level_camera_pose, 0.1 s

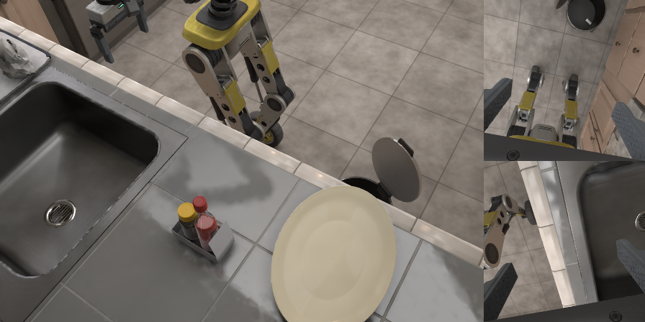R -313 688 830, 0 100 0, -56 0 -83, 110. L 243 672 1034, 0 100 0, -56 0 -83, 110. Camera 1871, -6 82 57, 100 7 0
R422672458500600500444500417110 L561668508500600500444500417110

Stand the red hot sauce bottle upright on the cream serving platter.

hold
